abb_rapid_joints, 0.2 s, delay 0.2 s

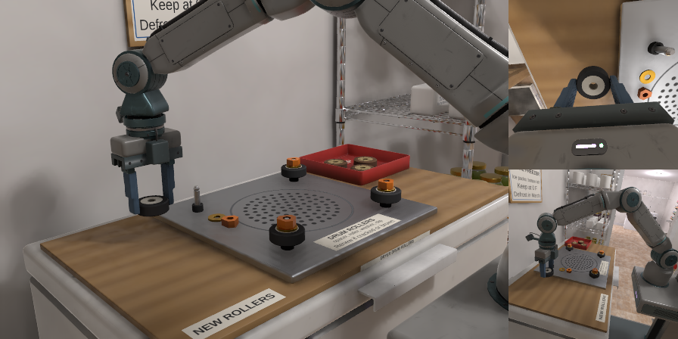R joints -17 44 12 73 -9 63 30, 628 253 87, 1 0 -100, 0 -100 0, 57. Torso joints 489. Camera -137 674 381, 73 -63 -27, -66 -75 -4
MoveAbsJ [-17.1,44.5,11.9,73.3,-9.3,62.6,30.0], vmax, fine, tool0;
g_MoveTo 56.8;
Set_torso [489.0];

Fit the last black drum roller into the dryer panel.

MoveAbsJ [-7.8,43.0,13.4,72.8,-10.0,65.0,22.2], vmax, fine, tool0;
g_MoveTo 47.0;
